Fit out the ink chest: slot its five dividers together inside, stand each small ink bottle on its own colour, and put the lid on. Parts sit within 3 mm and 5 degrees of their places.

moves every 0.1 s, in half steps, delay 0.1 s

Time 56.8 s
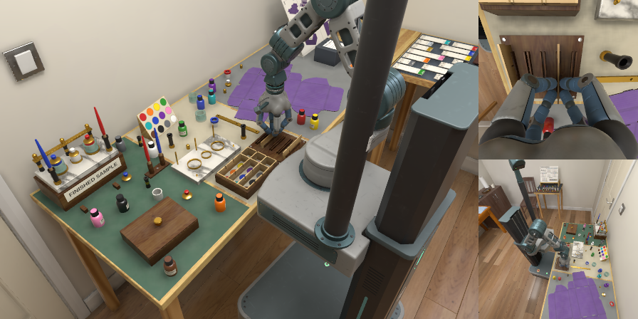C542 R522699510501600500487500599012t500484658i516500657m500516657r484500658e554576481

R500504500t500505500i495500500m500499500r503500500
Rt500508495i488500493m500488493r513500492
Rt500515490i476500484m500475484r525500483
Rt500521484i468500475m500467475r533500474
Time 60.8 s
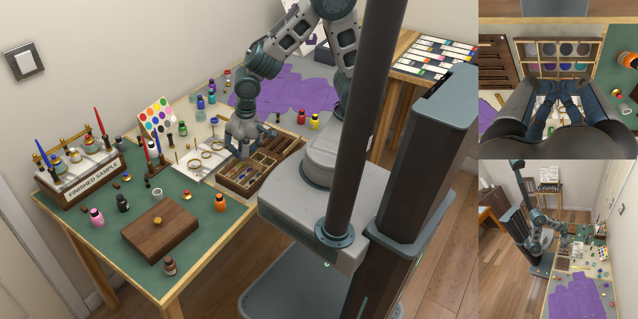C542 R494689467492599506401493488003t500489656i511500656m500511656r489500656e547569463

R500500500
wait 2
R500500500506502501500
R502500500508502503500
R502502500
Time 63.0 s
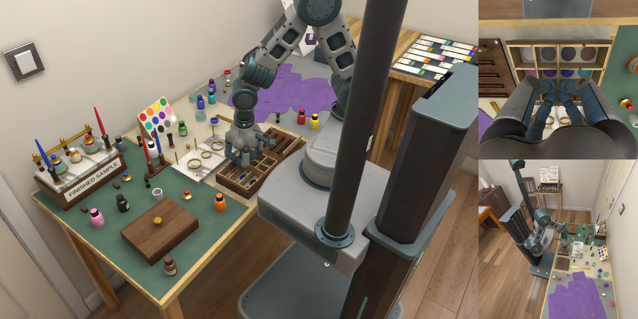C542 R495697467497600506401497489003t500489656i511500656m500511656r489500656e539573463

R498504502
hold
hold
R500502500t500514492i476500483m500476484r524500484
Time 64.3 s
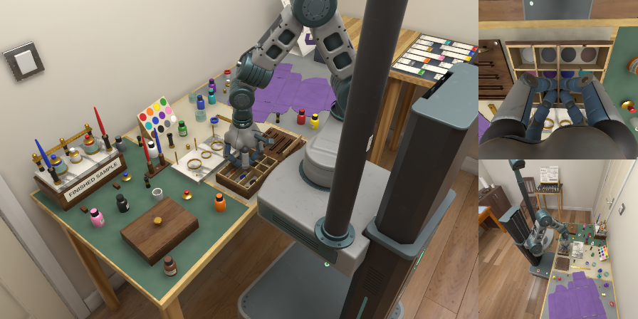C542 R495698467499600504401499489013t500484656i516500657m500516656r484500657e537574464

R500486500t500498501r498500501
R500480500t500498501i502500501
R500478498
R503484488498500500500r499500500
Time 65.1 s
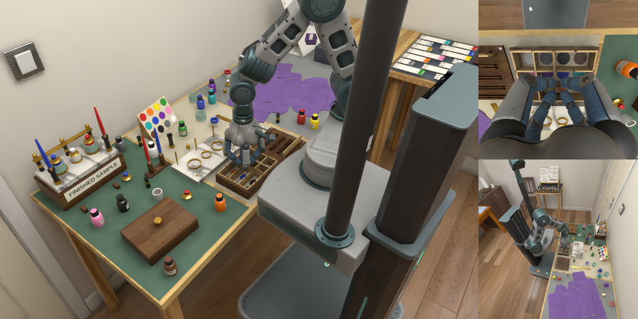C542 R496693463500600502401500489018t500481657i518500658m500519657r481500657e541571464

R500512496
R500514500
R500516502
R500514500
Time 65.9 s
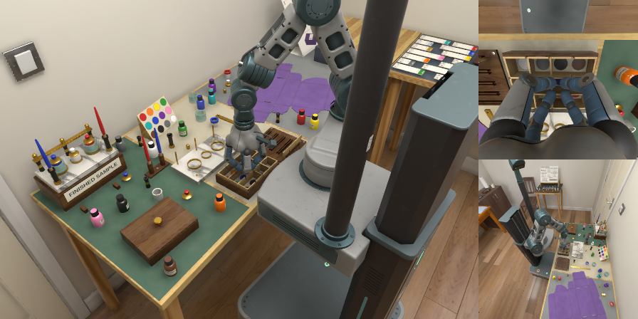C542 R497696461500600500401500488018t500482657i518500657m500519657r481500657e539572463

Rt500499501i502500501
Rt500498501r499500501
hold
R500506500
R502492500
R504476502500502500500
R511462511500512500500
R520456518500524500500t500501500i500500499
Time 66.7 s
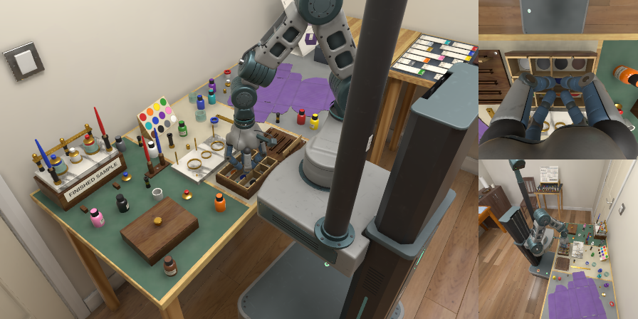C542 R497694461500600500401500488020t500480658i519500658m500519657r481500658e541571463

R528464523500532500500
R534476526500536500500i499500500
R535484530500538498500
R535488530500538498500
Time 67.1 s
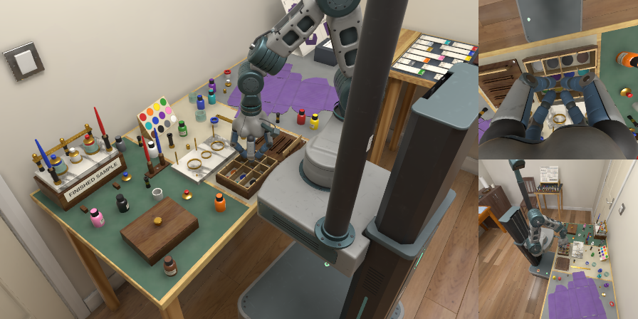C542 R503687466499600500400499510019t500481658i519500657m500519657r481500658e551568464

R535492530500538500500
R535496530500536500500
R535498530500536500500
R535498530500538500500
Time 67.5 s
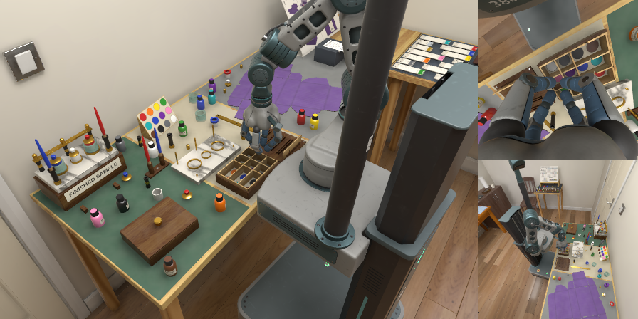C542 R510685472500600500407500537019t500481658i519500658m500519657r481500658e559567464

R537500528500538498500
R537502530500538498500
R535502530500538500500
R537500530502536500500
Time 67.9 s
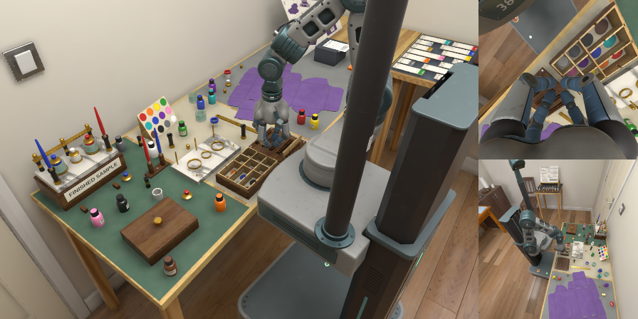C542 R518685479500600500421500562019t500481658i519500658m500519657r481500658e564566464

R537500530502536500500e521502488
R535502530500538500500e519504490
R537504528500538500500
R535504530500538500500
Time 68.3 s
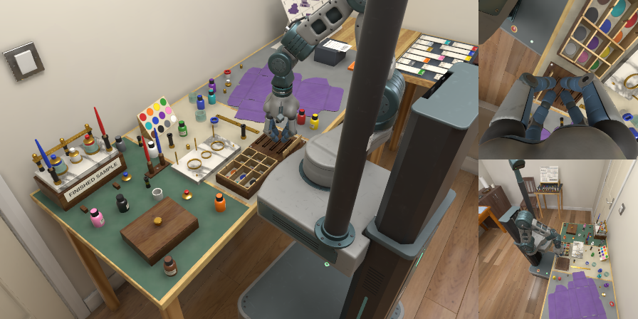C542 R526685485500600500442500581019t500481658i519500658m500519657r481500658e569566463

R535506530500536500500
R535508530500536498500
R535514530500538498500
R533518528500536500500
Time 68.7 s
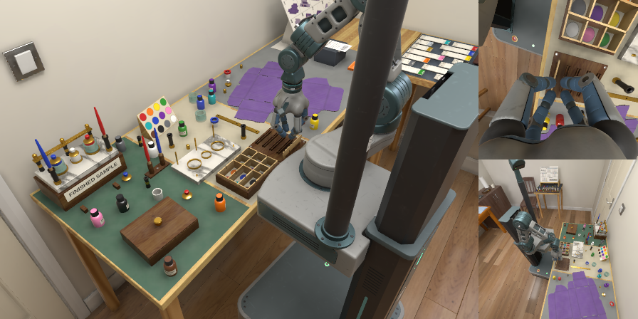C542 R534686492500600500466500594019t500481658i519500658m500519657r481500658e571567463

R528526521500526500500
R519530514502516500500e491516509
R509526507502508500500e491516505
R504516500
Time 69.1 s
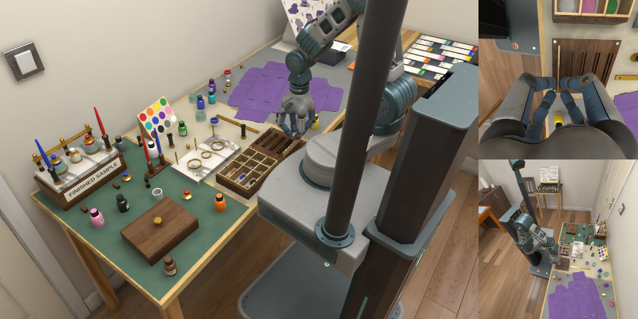C542 R540692497500600500486500599019t500481658i519500658m500519657r481500658e571569466

R500510502500500500500
R500506502
hold
hold
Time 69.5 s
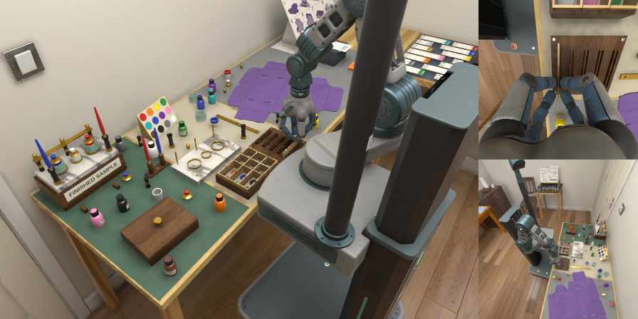C542 R540694497500600500487500599019t500481658i519500658m500519657r481500658e569570467

R498508500
R500516500
R500520500
R500522498t500506500i494500500m500496501r506500500
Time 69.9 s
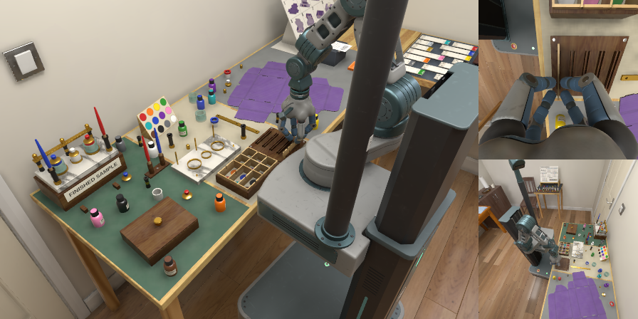C542 R540696497500600500487500599019t500481658i519500658m500519657r481500658e568571468

R500520500
R500514500t500506499i494500499m500495500r506500499
R500508500t500506499i494500499m500494499r506500499
Rt500501500i499500500m500494500r501500500
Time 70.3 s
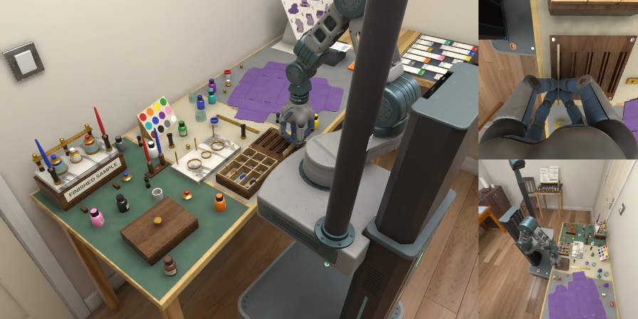C542 R540700497500600500487500599010t500486658i514500658m500515658r486500658e566573471

Rt500505497i492500496m500493496r507500496
Rt500513491i479500487m500480487r520500487
Rt500521486i468500477m500470477r531500478
R500500500t500522485i467500475m500468476r532500476
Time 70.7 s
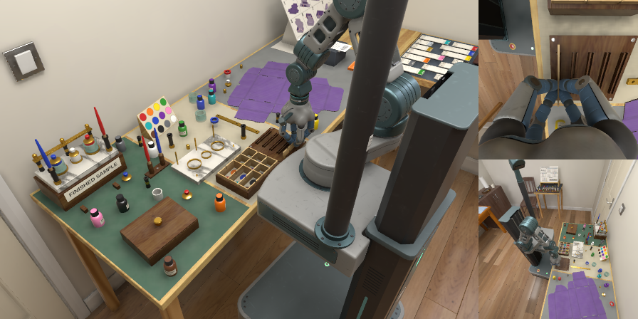C542 R540700497500600500487500599005t500488657i512500657m500512657r488500657e565573471

R500498500t500521486i468500476m500470477r531500477
R500484500t500521487m500470478
R500466500
R498444500
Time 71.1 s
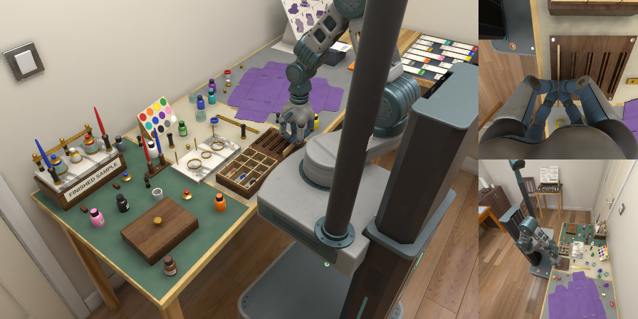C542 R540699497500600500487500599002t500489656i511500656m500511656r489500656e566572471

R496428498500498500500
R485428488502488500500
R472438479502476500500
R462454474502466500500
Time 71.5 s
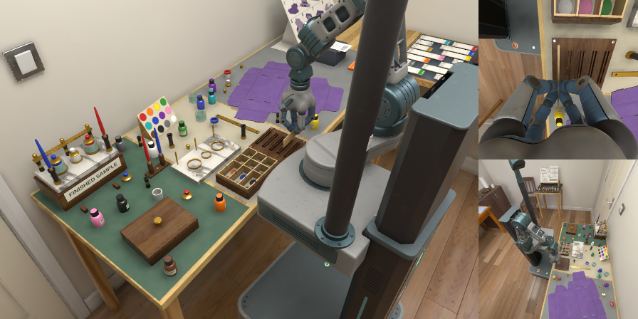C542 R539685496500600501484499599002t500489656i511500656m500511656r489500656e574567462

R459470472502462500500
R459482470502462500500
R457486467502462500500
R457490469502462500500
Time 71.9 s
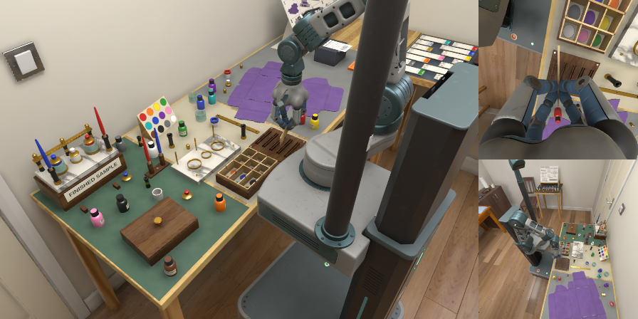C542 R531678490499600503458497591002t500489656i511500656m500511656r489500656e576565458

R457494469502462500500e486502499
R457498469502462500500
R459500468502462500500
R457500467502462500500
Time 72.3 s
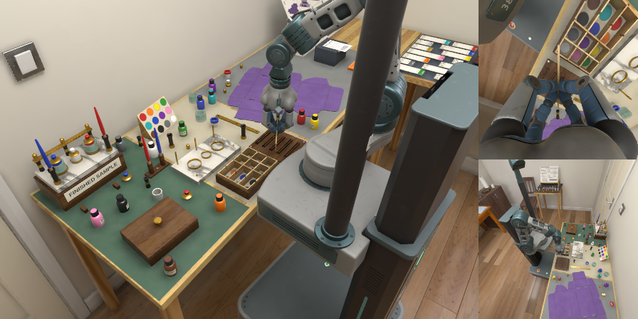C542 R521677483498600504435496575002t500489656i511500656m500511656r489500656e573565458

R457502467502464500500
R457504467502462502500
R455504469502462502500
R455504469504462500500
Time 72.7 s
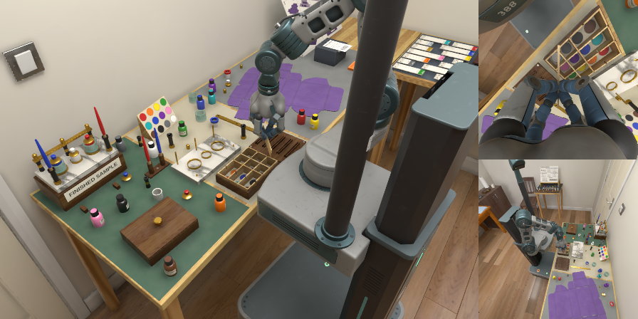C542 R512677476497600505416494554002t500489656i511500656m500511656r489500656e568566460

R457506467504462500500t500520487i468499476r531499478
R457506467502462500500i468499476r531499478
R457508469502464500500i468499476r531499478e461500512
R457510469502464502500i468499476r531499478e456500514
